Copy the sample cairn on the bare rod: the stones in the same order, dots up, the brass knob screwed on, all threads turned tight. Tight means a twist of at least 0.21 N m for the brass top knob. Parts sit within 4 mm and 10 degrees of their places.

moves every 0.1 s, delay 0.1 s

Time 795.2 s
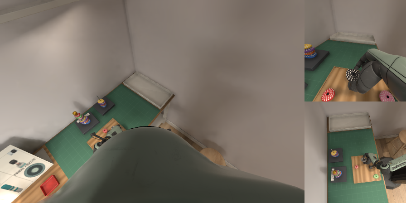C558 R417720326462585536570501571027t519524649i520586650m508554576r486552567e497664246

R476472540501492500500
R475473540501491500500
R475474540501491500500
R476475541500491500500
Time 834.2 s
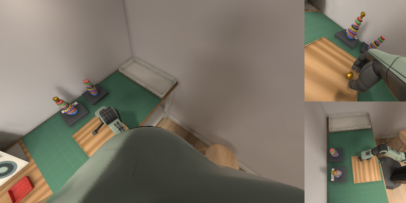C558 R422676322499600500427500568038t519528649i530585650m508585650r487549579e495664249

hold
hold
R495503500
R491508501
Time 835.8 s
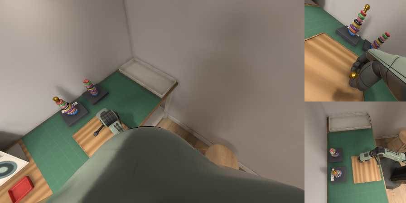C558 R419685323500600500427500568023t519534648i531574650m508576650r487549577e496664247

R495487507500497500500t501508498i499495498r500500497
R490479516500493500500r500500497
R484474525500490500500r500500497
R479471531500488500500t501510498i499495499m500495498r500501497
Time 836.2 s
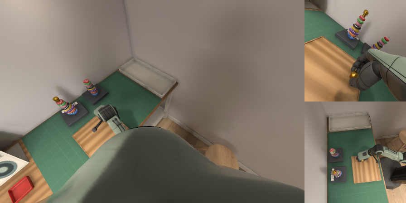C558 R414676329500600500420500560022t520534648i531574650m508576649r487549573e488663257

R477471535499486500500t501511498i499494499r500501497
R476472536499485500500m500494498r500501497
R476472537500485500500r500501497
R476473537501485501500t501511497i499494498
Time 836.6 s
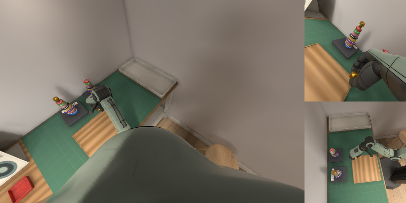C558 R404664345501600499409501541022t520534649i531574650m508576649r487550569e474654280

R477473537500486501500
R477473536500486500500t501512497r499501499
R477473537501485501500
R477473536501486501500
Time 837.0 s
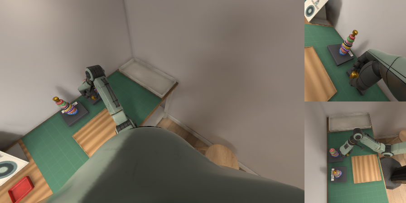C558 R393652362500600499402501518022t520534649i531574650m508576649r486551568e463640300

R478474535500487501500
R481477532500488501500
R484480528501489501500
R485483526501490501500
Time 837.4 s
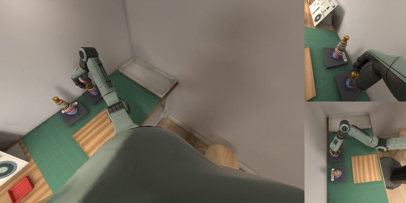C558 R384642376500600499400500499022t520534649i531574650m508576649r486551567e455621316

R486485523501492500500
R488488520501493500500
R489490518501493501500
R490492517501494501500
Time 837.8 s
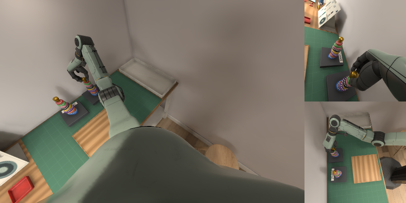C558 R379637385501600499401500486022t520534649i531574650m508576649r486551567e451603325

R491497515501495501500
R495500509501496501500
R498501503
hold
